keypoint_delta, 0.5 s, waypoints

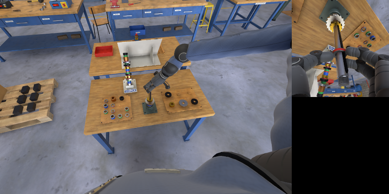R 30 670 594, -41 89 22, -69 -15 -71, 24, tips 0 -27 159, 15 20 160, -15 20 160. Base. Head -11 52. Camera 930, 0 79 61, 100 0 0

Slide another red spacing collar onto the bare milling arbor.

R499598499490498490511503512t500505498i500498499m500499500 B500500500
